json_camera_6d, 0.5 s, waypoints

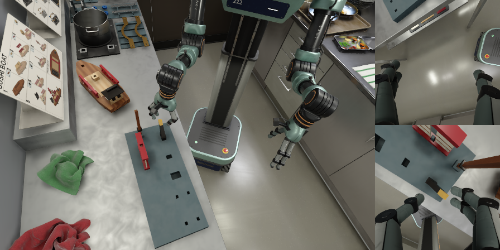R -106 -26 932, -21 57 79, -85 -51 14, 46, tips 0 -32 145, 12 31 146, -12 31 147. L 318 89 832, -35 66 66, 15 -66 74, 126, tips 0 75 145, 12 -74 147, -12 -74 147. Base. Camera 926, 8 -56 -83
{"right": {"position": [-0.106, -0.026, 0.932], "rotation": [-0.488, 0.639, -0.594, -0.846, -0.514, 0.143], "gripper": 0.046, "thumb": [0.000, -0.032, 0.145], "index": [0.012, 0.031, 0.146], "middle": [-0.012, 0.031, 0.147]}, "left": {"position": [0.318, 0.089, 0.832], "rotation": [-0.927, -0.352, -0.130, 0.148, -0.660, 0.736], "gripper": 0.126, "thumb": [0.000, 0.075, 0.145], "index": [0.012, -0.074, 0.147], "middle": [-0.012, -0.074, 0.147]}, "base": [0.000, 0.000, 0.000]}

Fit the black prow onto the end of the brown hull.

{"right": {"position": [-0.102, -0.024, 0.930], "rotation": [-0.488, 0.639, -0.594, -0.845, -0.516, 0.139], "gripper": 0.047, "thumb": [0.000, -0.032, 0.145], "index": [0.012, 0.032, 0.146], "middle": [-0.012, 0.031, 0.147]}, "left": {"position": [0.321, 0.092, 0.833], "rotation": [-0.925, -0.355, -0.134, 0.147, -0.663, 0.734], "gripper": 0.126, "thumb": [0.000, 0.075, 0.145], "index": [0.012, -0.074, 0.147], "middle": [-0.012, -0.074, 0.147]}, "base": [0.001, 0.002, -0.001]}
